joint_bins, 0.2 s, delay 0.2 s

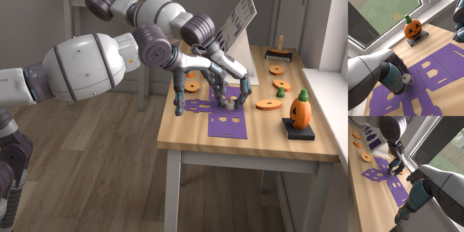R joints 31 29 -18 100 50 -56 -23, 719 -167 111, 24 14 -96, 72 64 28, 119, tips 21 -14 152, 30 130 154, 6 130 154. L joints 55 17 -53 76 14 -65 48, 816 24 25, 2 0 -100, -100 0 -2, 29, tips 22 -32 153, 30 -82 155, 5 -81 154. Torso joints 538. Base. Camera 731 -1394 635, -6 90 -43, 100 9 5

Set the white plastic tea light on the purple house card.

128 128 128 128 128 128 128 255 128 128 128 128 128 128 128 128 128 128 128 128 128 128 128 128 57 128 133 129 128 125 129 128 127 128 128 128 128 128
